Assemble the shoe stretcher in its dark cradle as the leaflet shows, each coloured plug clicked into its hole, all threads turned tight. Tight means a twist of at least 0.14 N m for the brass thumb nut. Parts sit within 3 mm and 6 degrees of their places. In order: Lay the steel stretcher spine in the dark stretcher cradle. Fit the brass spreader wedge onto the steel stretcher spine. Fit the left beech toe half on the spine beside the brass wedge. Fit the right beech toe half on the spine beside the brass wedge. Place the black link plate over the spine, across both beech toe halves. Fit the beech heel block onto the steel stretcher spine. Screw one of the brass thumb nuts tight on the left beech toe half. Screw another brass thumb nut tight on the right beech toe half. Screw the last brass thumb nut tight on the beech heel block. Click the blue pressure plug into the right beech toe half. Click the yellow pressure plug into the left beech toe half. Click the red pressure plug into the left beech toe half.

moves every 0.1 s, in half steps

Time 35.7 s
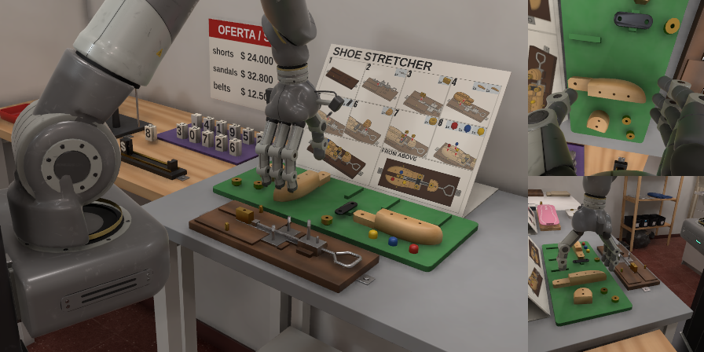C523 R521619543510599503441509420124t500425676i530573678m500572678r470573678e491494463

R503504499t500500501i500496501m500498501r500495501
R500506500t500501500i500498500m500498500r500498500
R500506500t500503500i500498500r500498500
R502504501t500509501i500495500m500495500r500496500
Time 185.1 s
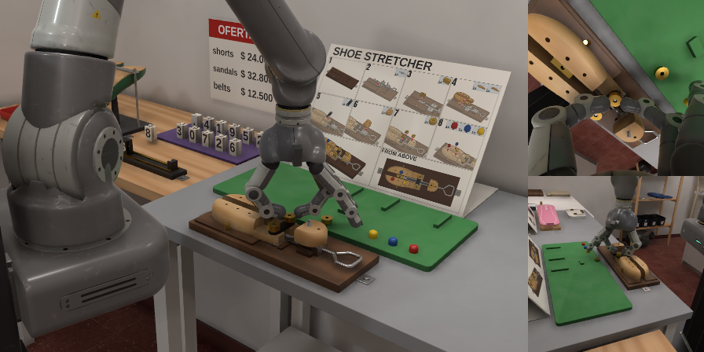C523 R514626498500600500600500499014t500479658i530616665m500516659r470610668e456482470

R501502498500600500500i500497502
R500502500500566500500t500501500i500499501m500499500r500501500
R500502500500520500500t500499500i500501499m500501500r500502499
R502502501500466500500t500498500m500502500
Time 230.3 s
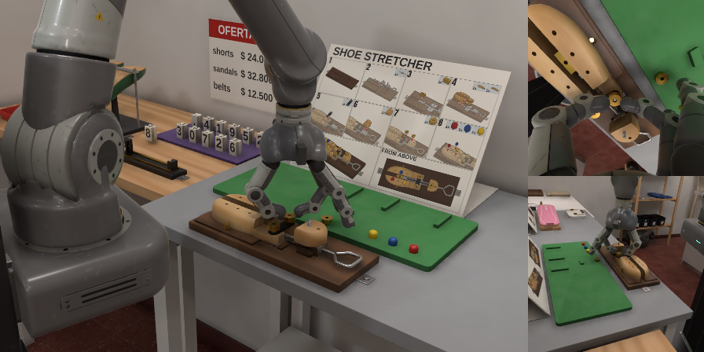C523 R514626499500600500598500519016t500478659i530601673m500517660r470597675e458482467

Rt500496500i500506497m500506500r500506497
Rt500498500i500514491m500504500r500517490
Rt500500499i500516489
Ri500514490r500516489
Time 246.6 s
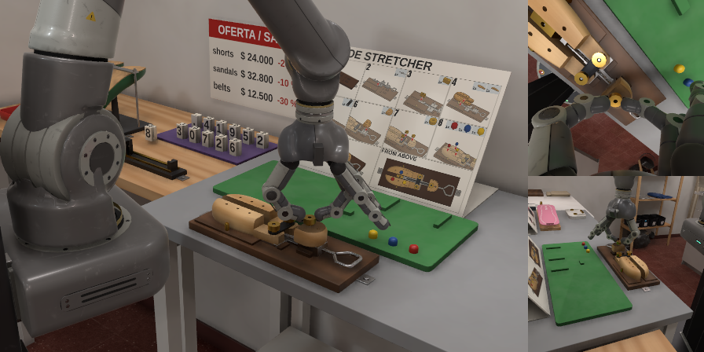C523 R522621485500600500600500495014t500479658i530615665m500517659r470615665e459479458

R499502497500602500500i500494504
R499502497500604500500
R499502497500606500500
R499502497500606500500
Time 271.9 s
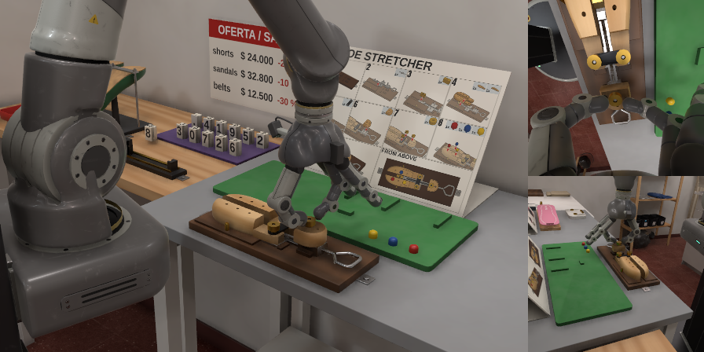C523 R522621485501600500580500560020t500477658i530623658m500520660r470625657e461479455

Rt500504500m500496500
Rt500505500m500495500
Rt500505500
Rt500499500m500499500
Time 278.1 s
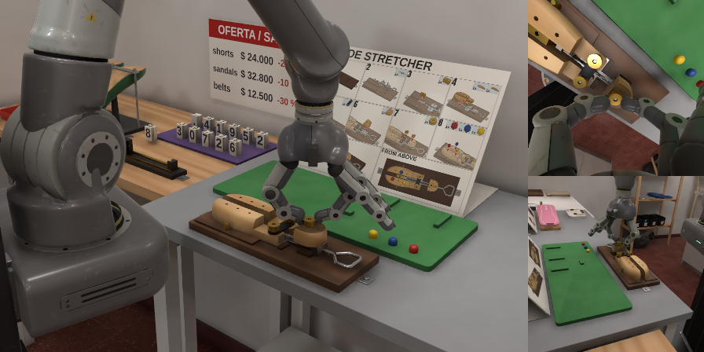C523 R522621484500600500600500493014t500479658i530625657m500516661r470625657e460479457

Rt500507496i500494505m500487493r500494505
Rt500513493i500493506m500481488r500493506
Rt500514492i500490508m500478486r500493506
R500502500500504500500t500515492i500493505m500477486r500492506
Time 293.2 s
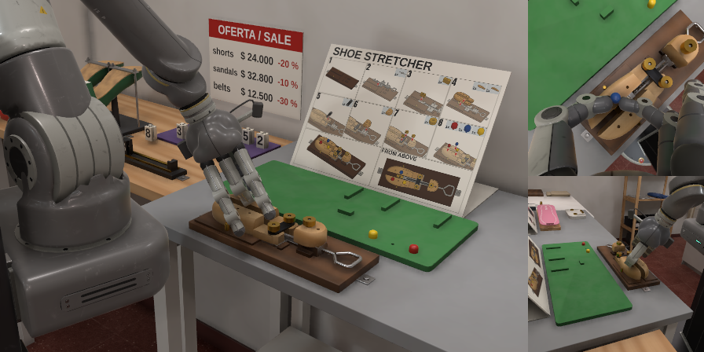C523 R496623512548588500506496400009t500483658i530611668m500514660r470602673e406490476

R500512500t500504498i500499501m500492496r500497501
R500510500t500505498i500494504m500491496r500495502
R501502498t500504498i500492505m500494497
R499496497t500504499i500497502m500495498r500496502
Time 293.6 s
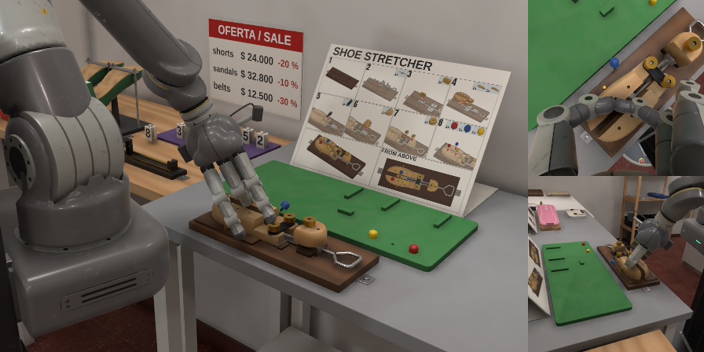C523 R496624512548588500506496400000t500486656i530602674m500507657r470597675e406491477

Rt500504499m500495498
hold
Rt500503502i500522483m500500503r500529481
Rt500503502
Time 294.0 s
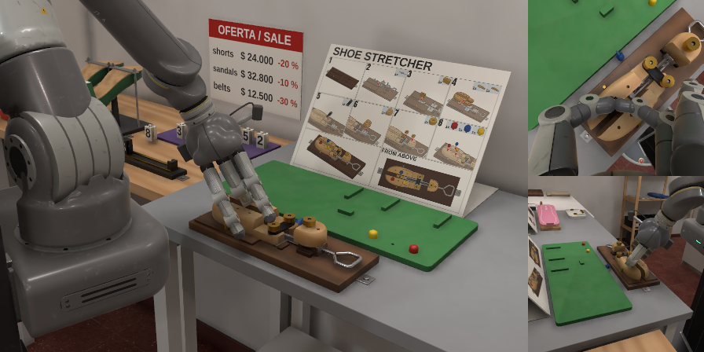C523 R496624512547588500506496400000t500487657i530612667m500507659r470609669e406491477

Rt500504501
Rt500501499i500508493m500498499r500507494
R500494500t500500499i500505496m500499499r500501499
R502484501t500496499i500504496m500504499
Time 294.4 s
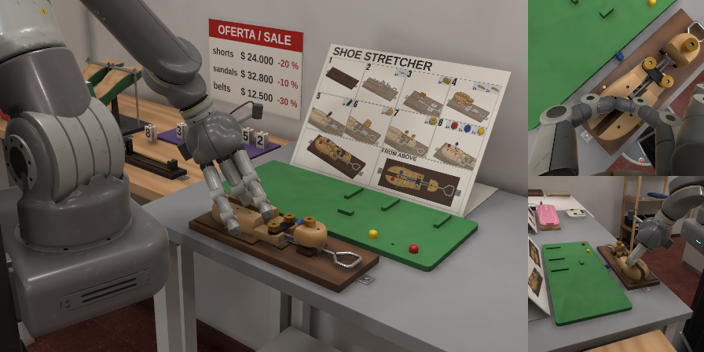C523 R496623512547588500506496400000t500488658i530622659m500508660r470623658e406490476

R512474500499490506500t500492500m500510500r500501499
R532474498494472517500t500491500m500511500e579456464
R547480496490460524500i500501499r500501499e603458467
R545490495489462521500e594472481
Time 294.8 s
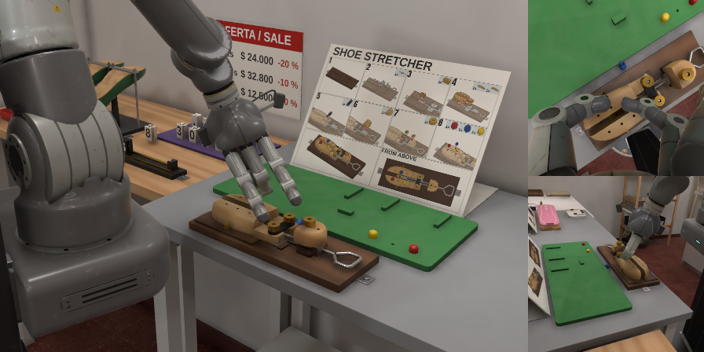C523 R503618512535593504529493404016t500479658i530625657m500519660r470624657e420483470

R537498497489466517500e575486497
R533500499488468516500e560496509
R535502501488470516500e552504516
R538510500487468518500e545514537
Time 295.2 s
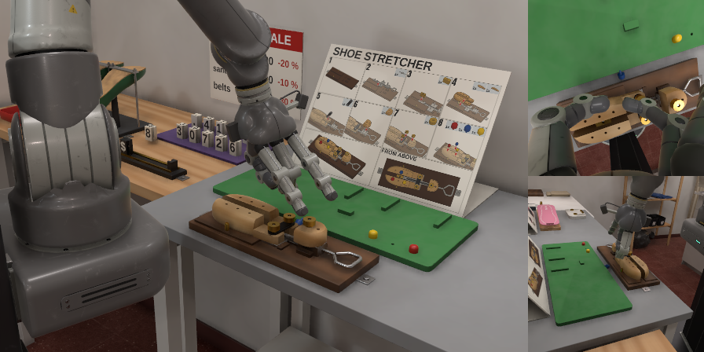C523 R510619512523597502552489415018t500478658i530625657m500519660r470624657e434482471

R540522499485464517500e540526560
R539528501483464516500e536534567
R531526500486472510500e531530552
R522520499491482506500
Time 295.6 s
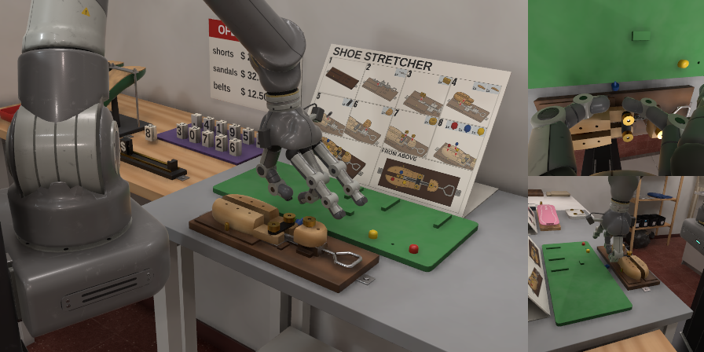C523 R518625512514599495571486431018t500478658i530625657m500520660r470624657e442488485

R511510497495490504500
hold
hold
hold
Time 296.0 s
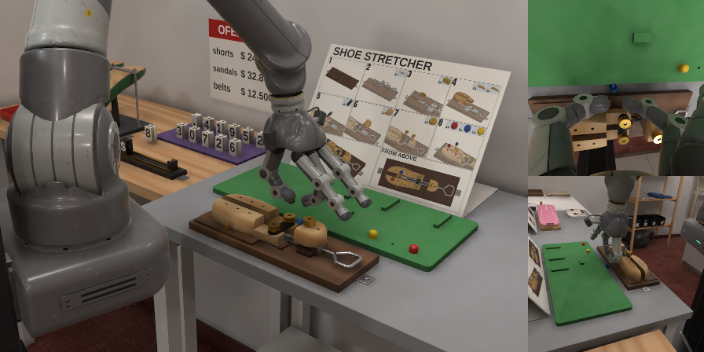C523 R519625511513599494573486433018t500478658i530625657m500520660r470624657e444490487

R502506501
R503514499
R504526498
R506534499501502498500
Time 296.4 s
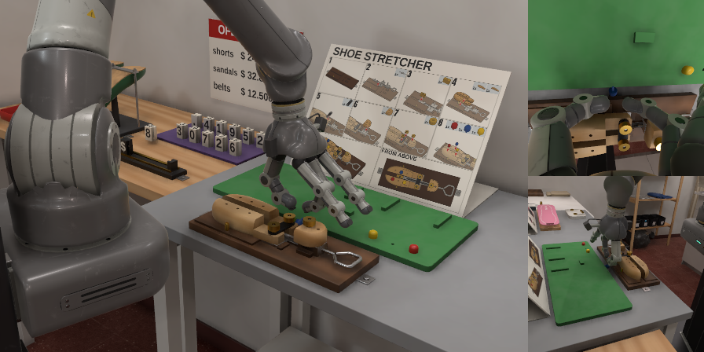C523 R519630511513599494573486433018t500478658i530625657m500520660r470624657e445491489

R503536499
R501530498
R500522500
R500514500
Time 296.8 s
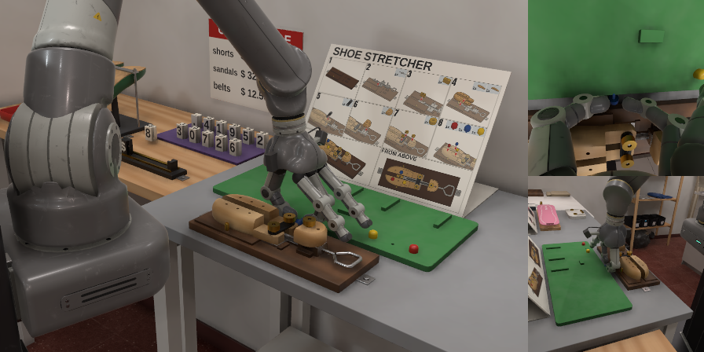C523 R520636511513599494573486433018t500479657i530625657m500520660r470624657e448494493

R500508500
hold
hold
Rt500504501m500496500
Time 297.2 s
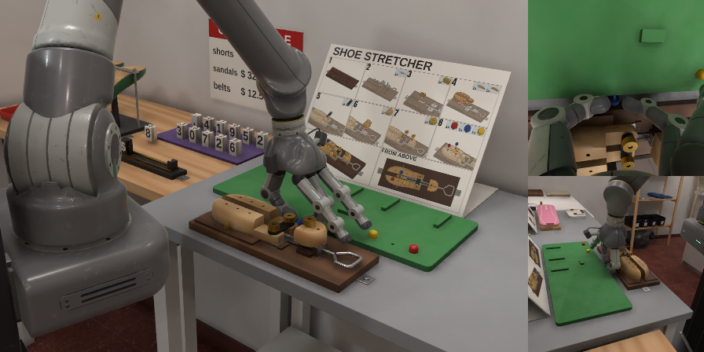C523 R519636511513599494573487433017t500479657i530625657m500520660r470624657e448494493

Rt500505501m500495500
Rt500505501
R503504499t500504501m500495500
Rt500504500m500495500
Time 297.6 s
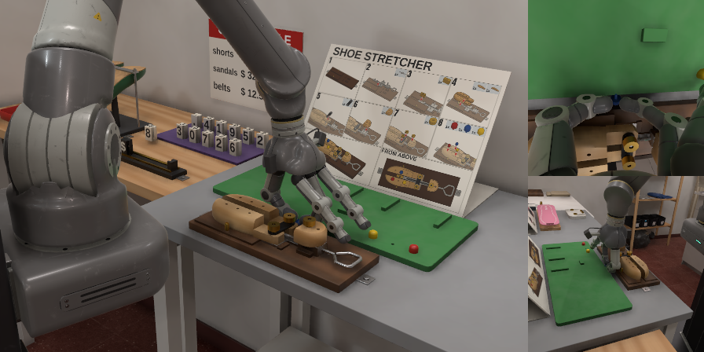C523 R519636511513599495573487433009t500483658i530625657m500515660r470624657e448494492

Rt500499500m500499500
Rt500501499i500496503m500497498r500498503
Ri500493506m500496497r500495505
Rt500503499i500493506m500495498r500493506
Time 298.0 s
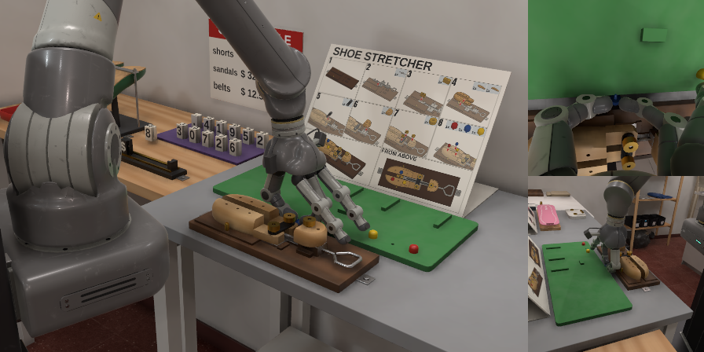C523 R519636511513599494573487433009t500482657i530621660m500514660r470622660e448494492

Ri500492506r500492506
Ri500492506r500492506
Ri500492506r500492506
Ri500492505r500492505
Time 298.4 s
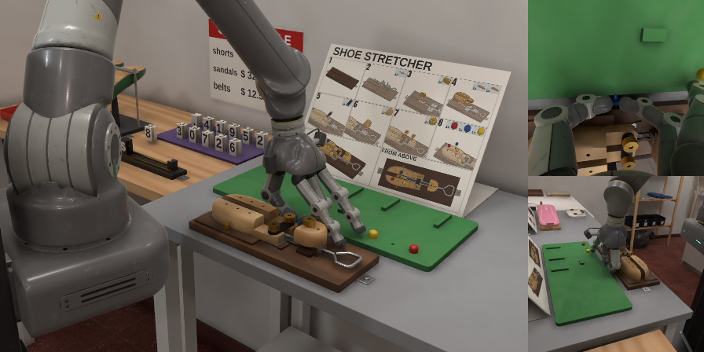C523 R519636511513599494573487433009t500482657i530612667m500514660r470613667e448494493

Ri500492505r500492505
Ri500493504
Ri500495503r500492505
R502494501
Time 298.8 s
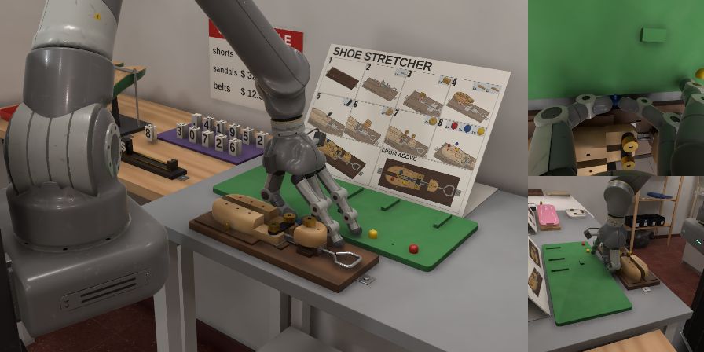C523 R519636511513599494573486433009t500482658i530604672m500514660r470609668e448494493

R500484500
R500470500502500501500
R502460501499496502500t500502499i500501499m500497498r500499500
R506462509492486505500i500504498r500503498
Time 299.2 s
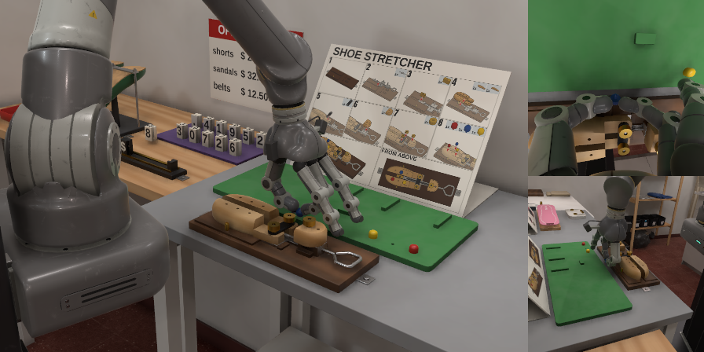C523 R520629512513599493575486435009t500482658i530603672m500514660r470603672e446491489

R512472519486474510500i500505497r500505497
R519486523481466512500i500505497r500505497
R520496524478462512500
R518500528478460510500i500501500m500496498
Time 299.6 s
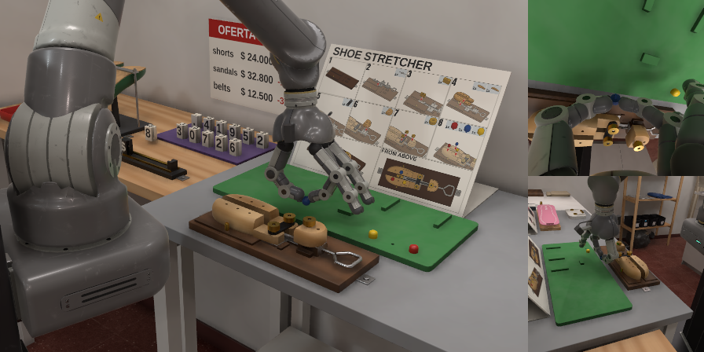C523 R523626517508598482590485459009t500482658i530609669m500514660r470608669e449495493

R515500528476460509500i500498501r500499501
R516502527475460506500t500503499i500496502m500495498r500497502
R517504525476462504500i500495503r500496503
R514508523478466501500r500496502
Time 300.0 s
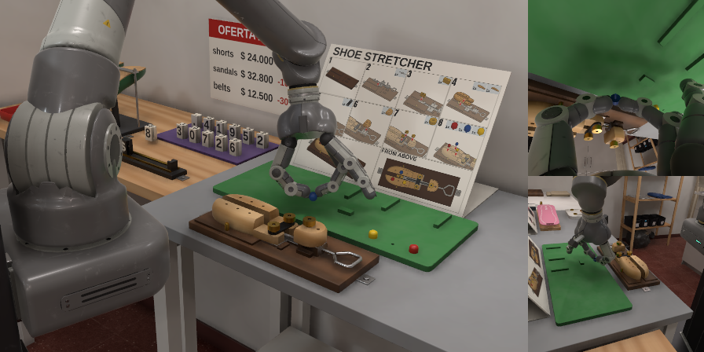C523 R527627522512594467598484490008t500482658i530605671m500514660r470606671e451502502

R512512519481470500500m500495497
R508522514487478499500
R505528508494488499500
R502526501m500496498
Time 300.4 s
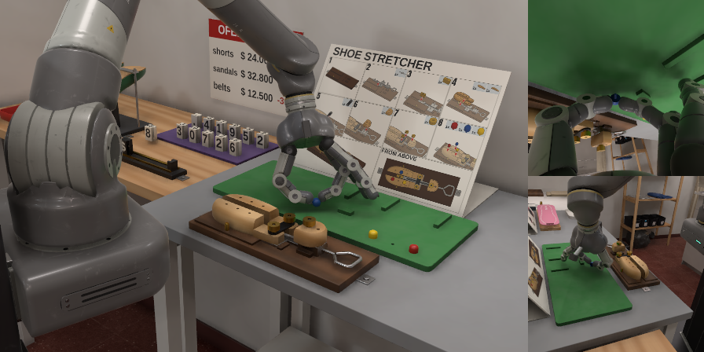C523 R528631524517590461598484506008t500482658i530604672m500514660r470603672e451509508

R500518500t500502498i500502499m500497498r500502499
R500510500i500504498r500504498
Ri500505497r500505497
Rt500502499r500504497
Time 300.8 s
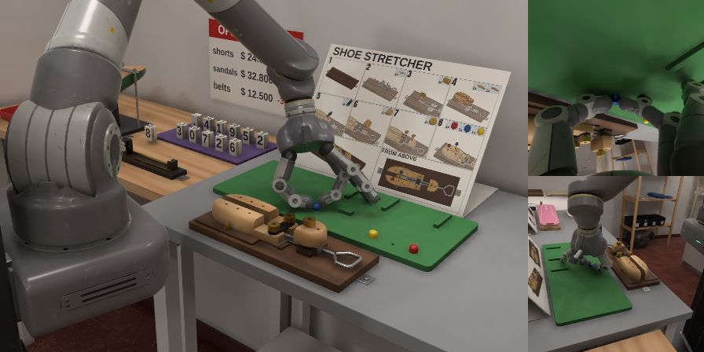C523 R528633524517591461598483505009t500482658i530608670m500514660r470607670e451510509

hold
Rm500497499
Rt500501500m500499500r500500501
Rt500499500i500499501m500501500r500499501
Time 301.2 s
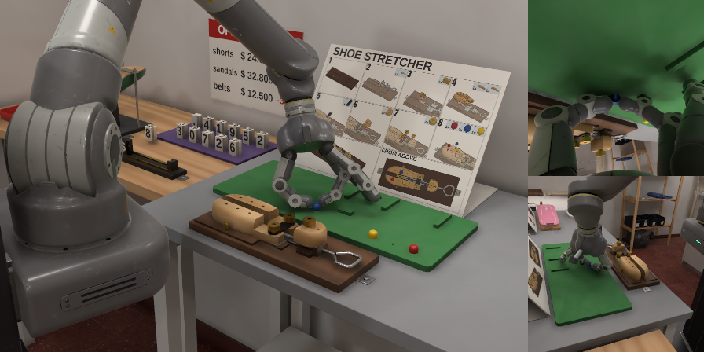C523 R528633525517591461598483505009t500482658i530609669m500514660r470609668e451510509

Rt500497500m500502500
Rt500496500m500504500
Rt500496500i500500499m500505500r500501500
Ri500508494r500509494
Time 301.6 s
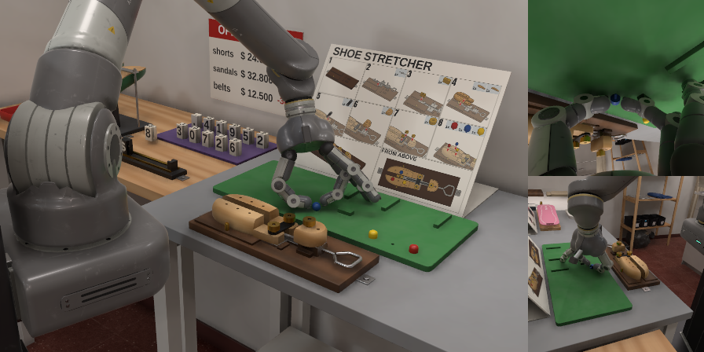C523 R528633525517591461598483505016t500479658i530608670m500518660r470609669e451510509

Rt500499500i500512491r500512491
R500498500i500513491r500512491
R500486500i500509493r500509493
R501472498503500499500i500506495r500506495
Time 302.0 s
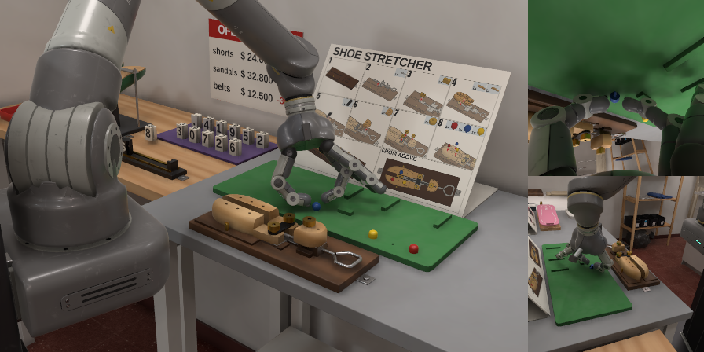C523 R528631525518591462598483505018t500478658i530622659m500520660r470622659e451509508

R500456493519498500500
R498446487537496502500i500504496r500502498
R499460483546494502500e499420407
R499484483550494503500e509434409
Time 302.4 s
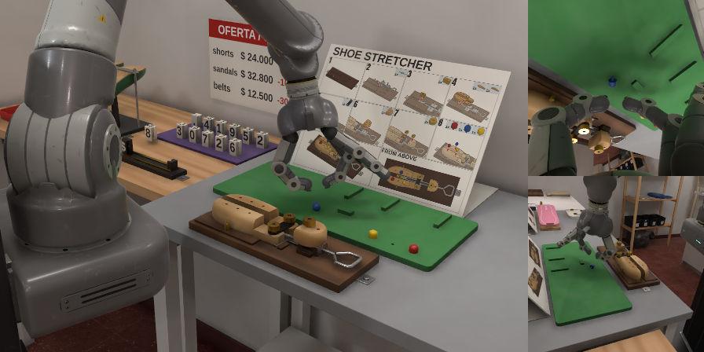C523 R528623523517598489598483504018t500478658i530622660m500520660r470624657e450495493

R500496486552494504500i500504496e529440400
R501496484548496502500e536450404
R500496486539496501500i500505496e530468425
R498500492532496501500e528478440
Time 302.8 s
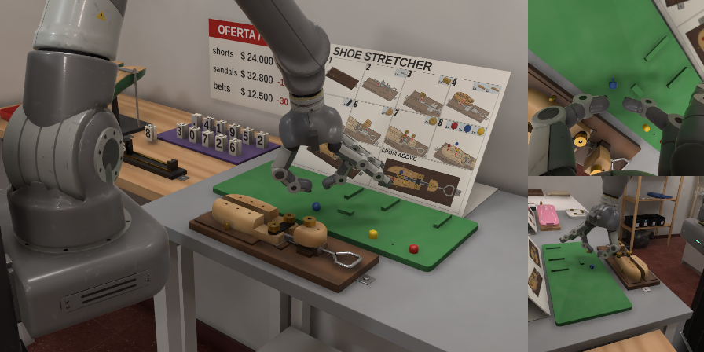C523 R528622521515597521599484503018t500478658i530623658m500520660r470624657e457485474

R500502493529498502500i500503497
R502500489528498501500e532488452
R500500488528496501500e529492457
R498502492531496500500e534496460
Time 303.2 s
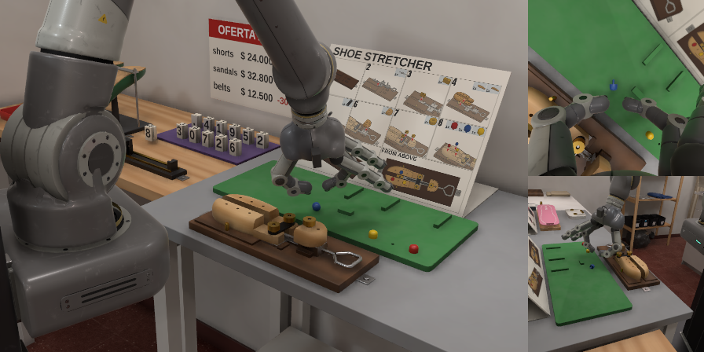C523 R528622519514590541599484502018t500478658i530625657m500520660r470624657e463482464

R500502493532496501500
R501502491532496501500
R500502493531496500500
R500502493531498500500
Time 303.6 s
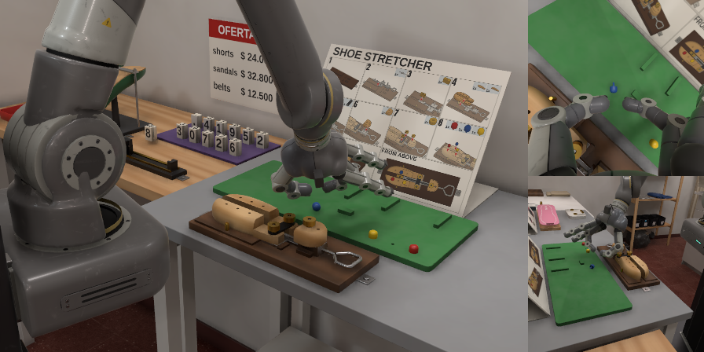C523 R528622518513579560599484501018t500478658i530625656m500520660r470624657e470483459

R500502493532498501500
R501502494529496502500
R503502495523496500500
R500502496514498500500
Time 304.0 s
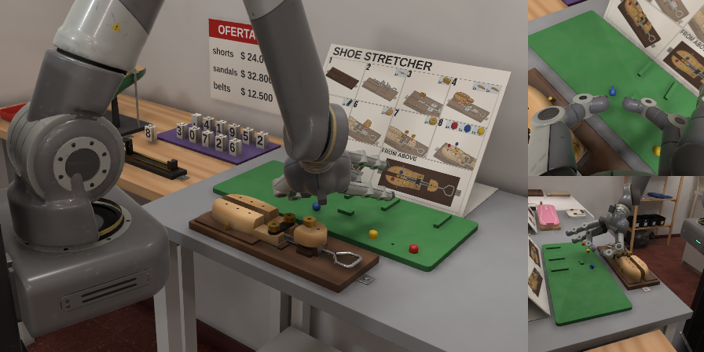C523 R528623516511566574599484500018t500478658i530625656m500520660r470624657e479486458

hold
hold
R499500502
R501504506
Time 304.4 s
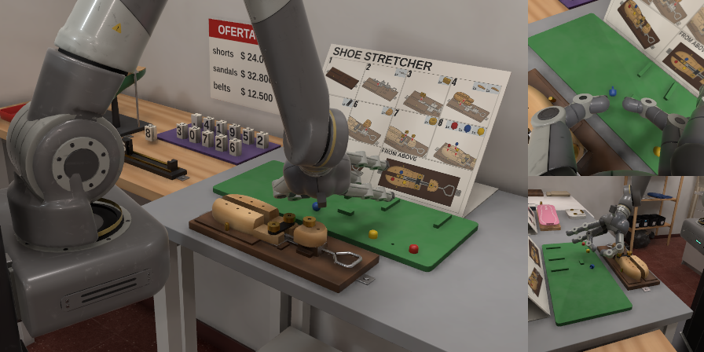C523 R528623517511565575599484499018t500478658i530625656m500520660r470624657e481487458

R502510513
R503520525
R505530534
R504536531
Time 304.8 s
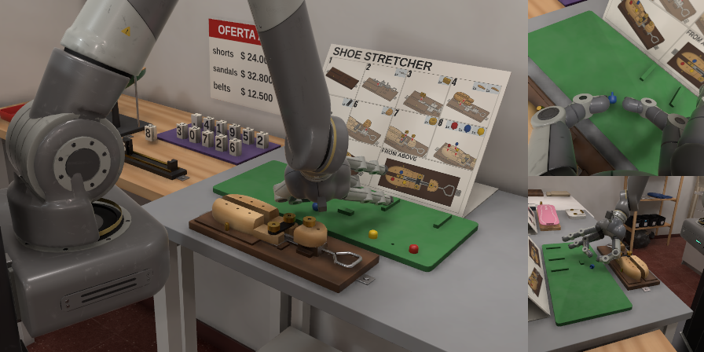C523 R529628522511565575599484500018t500478658i530625656m500520660r470624657e484490463

R502538520
R502530508
R502518501
hold
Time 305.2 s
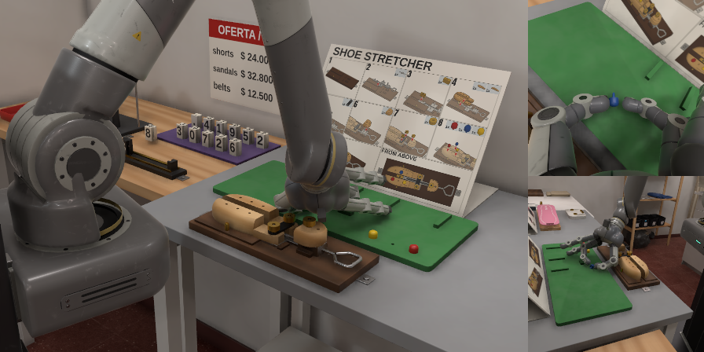C523 R529633524511565575599484500018t500478658i530625656m500520660r470624657e489495467

R498502499500500500500
hold
Rt500505500m500495500
R500502500
Rm500495500
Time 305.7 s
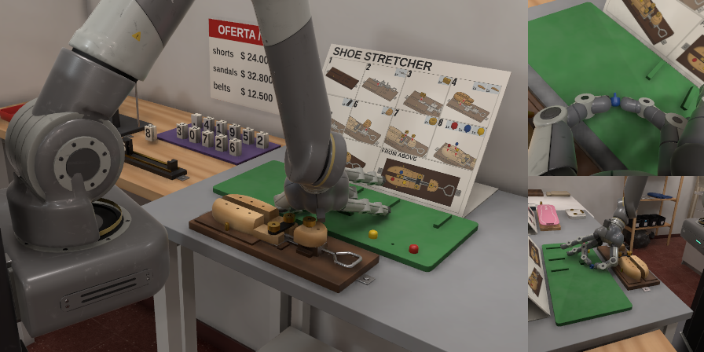C523 R529633524510565575599485500011t500481658i530625656m500516660r470624657e489495467

R503504499t500504500m500495500
Rt500499500m500499499
Rt500501499i500498502m500496498r500498502
Ri500493506m500495497r500495505
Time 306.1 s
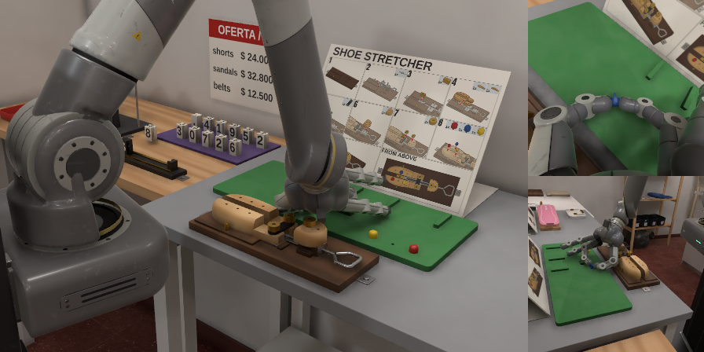C523 R529633524510565575599485500010t500481657i530624657m500514660r470624658e490495467

Rt500503499r500493506
R501502498i500492506r500492506
Ri500493505r500496503
Ri500493505r500494504
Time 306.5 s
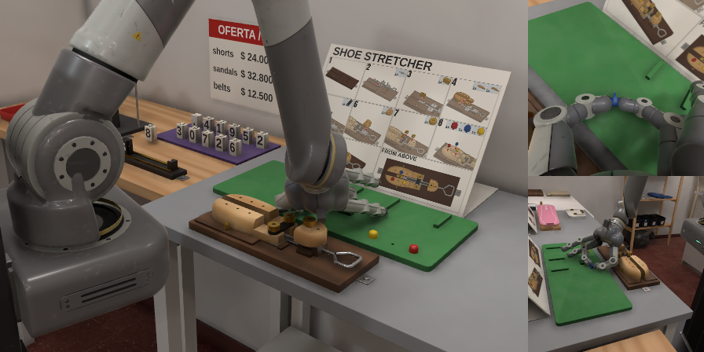C523 R529633524511565575599484500009t500481658i530615664m500514660r470618662e490495467

Rr500493505
hold
hold
hold
R500488500
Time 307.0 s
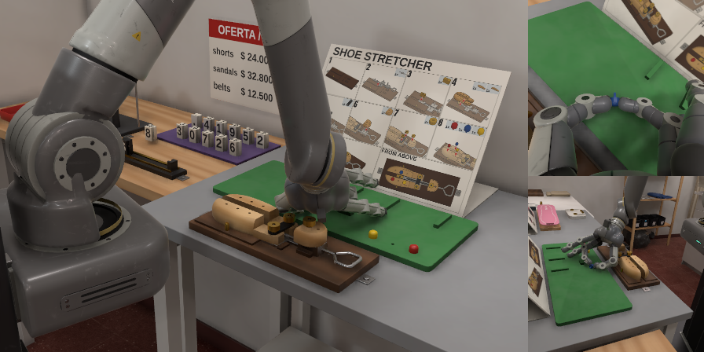C523 R529633524511565575599484499009t500481658i530612667m500514660r470616664e489495467

R498470499
R494442499493496500500t500504498i500498501r500496503
R487426499483490501500i500496502r500495503
R479442496473486502500i500495503r500495503
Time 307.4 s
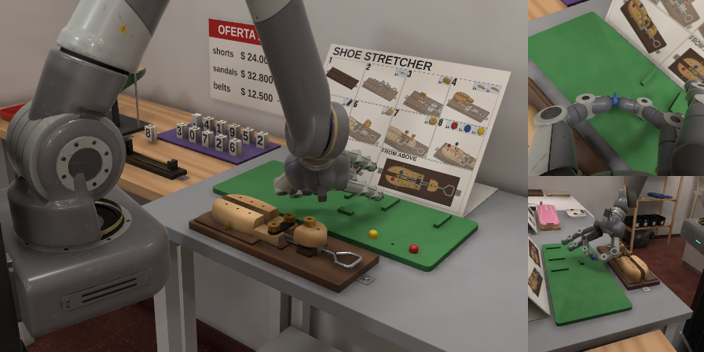C523 R527623524508570571599484504009t500482658i530610668m500514660r470610668e478486461

R478470493465482499500i500495503m500495498r500494504
R478482493463480498500t500504498i500495503m500494498r500494503e443480500
R477484495462480497500t500505498i500495503m500493497r500495503e445486513
R473488495461480495500t500505497i500495503m500492496r500496502e450490516
